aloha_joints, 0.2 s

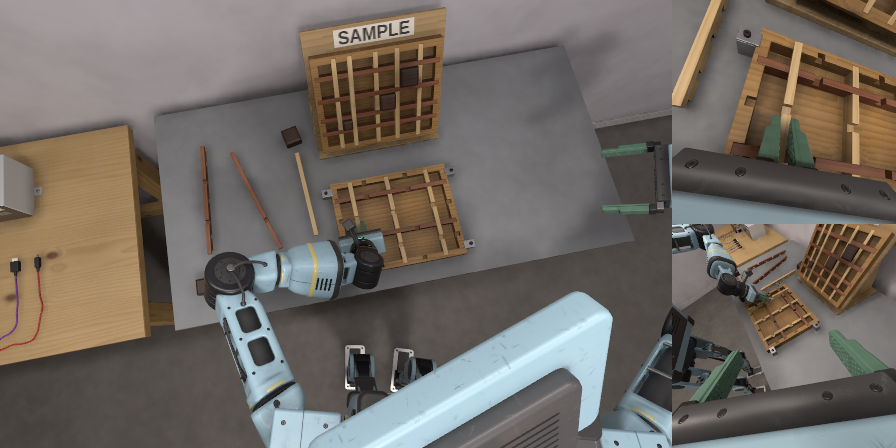R joints 78 46 -30 69 -69 102 -57, 531 -314 349, 5 82 -58, 100 -9 -3, 110. L joints 83 38 -107 115 -157 77 113, 473 167 32, 65 8 -76, 26 -96 11, 11. Torso joints 507. Base. Camera 231 212 1113, 22 2 -98, 7 -100 0
[1.445, 0.659, -1.870, 2.010, -2.746, 1.340, 1.969, 0.10, 1.362, 0.799, -0.528, 1.198, -1.206, 1.775, -0.996, 1.00, 0.507, 0.000, 0.000, 0.000]

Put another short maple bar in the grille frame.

[1.450, 0.623, -1.882, 1.986, -2.724, 1.397, 1.941, 0.00, 1.363, 0.799, -0.528, 1.201, -1.206, 1.775, -0.994, 1.00, 0.507, 0.000, 0.000, 0.000]
